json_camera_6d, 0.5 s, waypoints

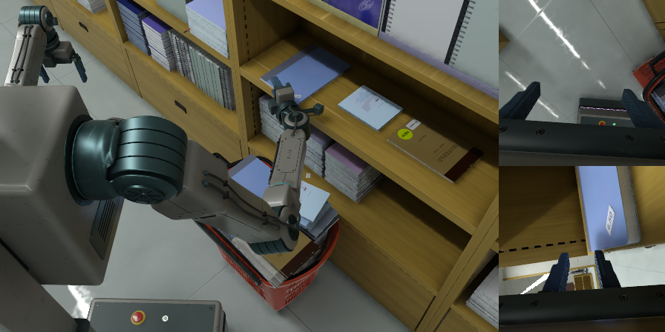R 78 -240 1423, -24 -66 71, 10 72 69, 34. L -564 -269 1447, 7 62 78, 100 0 -8, 110. Camera 1373, -7 -62 -78
{"right": {"position": [0.078, -0.240, 1.423], "rotation": [0.965, -0.236, 0.110, 0.097, 0.716, 0.691], "gripper": 0.034}, "left": {"position": [-0.564, -0.269, 1.447], "rotation": [0.051, -0.785, 0.618, 0.996, -0.002, -0.084], "gripper": 0.110}}

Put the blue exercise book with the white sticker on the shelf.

{"right": {"position": [0.089, -0.248, 1.428], "rotation": [0.966, -0.234, 0.107, 0.098, 0.717, 0.690], "gripper": 0.034}, "left": {"position": [-0.564, -0.269, 1.447], "rotation": [0.051, -0.785, 0.617, 0.996, -0.002, -0.085], "gripper": 0.110}}
